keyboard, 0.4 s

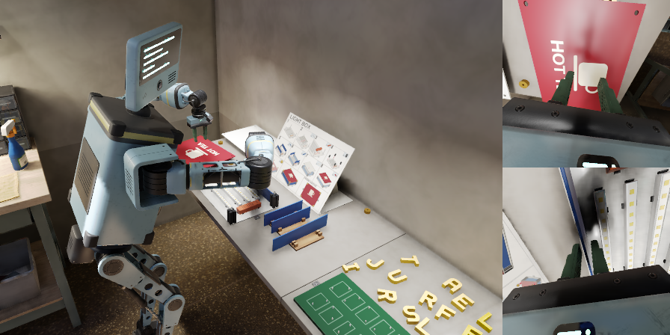R 30 932 1432, 0 100 0, -85 0 -53, 18. L -247 852 1703, 0 100 0, -85 0 -53, 41. Base. Camera 1842, 0 51 86, 100 -1 0

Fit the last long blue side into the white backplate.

R> d3 r30 s6 e1
